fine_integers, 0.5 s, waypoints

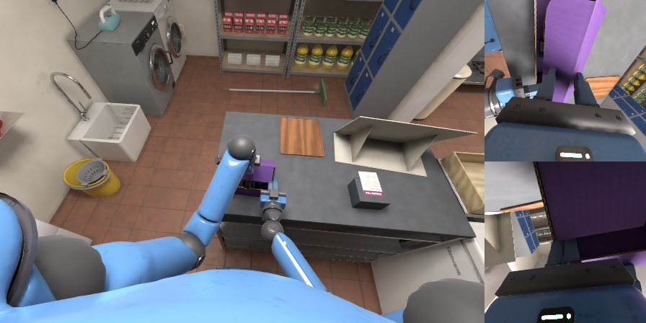R 506 -78 99, 98 -1 -18, 1 100 0, 6. L 513 20 175, 33 -10 -94, 94 -1 33, 37. Base. Camera 98 7 837, 55 6 -83, 10 -99 0
50560,-7761,9923,51,17491,-54,629,51327,2014,17545,20213,19733,2355,3725,0,0,0

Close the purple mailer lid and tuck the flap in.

50607,-7699,10080,44,17481,-60,36,52330,2090,16328,20290,19833,2167,3427,16,2,0
